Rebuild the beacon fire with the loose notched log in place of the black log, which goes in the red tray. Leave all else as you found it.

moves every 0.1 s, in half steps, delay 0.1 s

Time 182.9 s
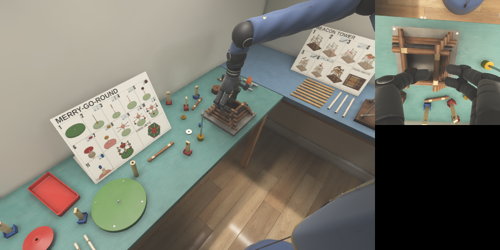C546 R551671448500600500431500427031t500472659i515526660m485526660e654550448

R500520496
R500516496i500495500m500495500
Rt500503500i500495500m500495500
Ri500495500m500495500
Rt500502500i500495500m500495500
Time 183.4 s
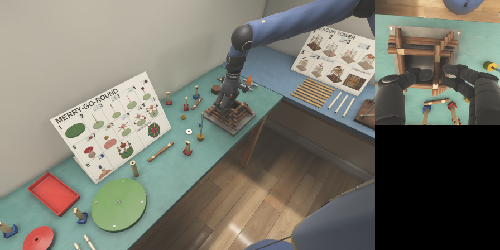C546 R551674448500600500431500427018t500479659i515520660m485520660e653552448

Rt500503500i500495500m500495500
Rt500504500i500495500m500495500
Rt500504500i500495500m500495500
Rt500504500i500495500m500495500
Rt500501499i500495500m500495500
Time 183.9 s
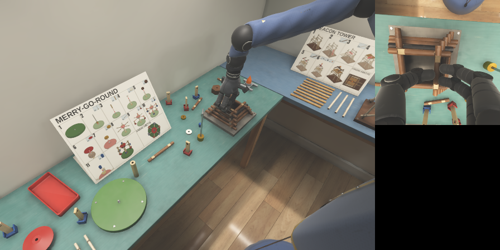C546 R551674448500600500431500427007t500483659i515513660m485513660e654552448

Ri500499499m500498499
Rt500504496i500498497m500497497
Rt500507496i500497497m500497497
R498488498
R500476498m500495498e500484494
